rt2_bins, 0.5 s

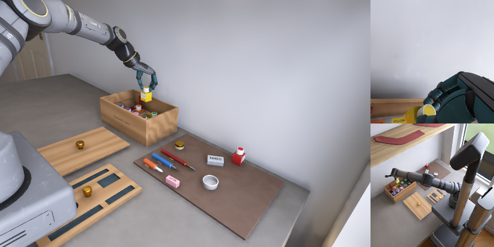R 632 231 163, 12 14 -98, 77 -64 0, 16, tips 13 24 105, 18 52 105, 3 54 106. Base. Camera 47 -443 472, 70 55 -46, 65 -75 9

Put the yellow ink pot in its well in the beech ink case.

0 128 128 90 127 128 128 251 128 128 128 128 128 128 128 128 128 128 128 128
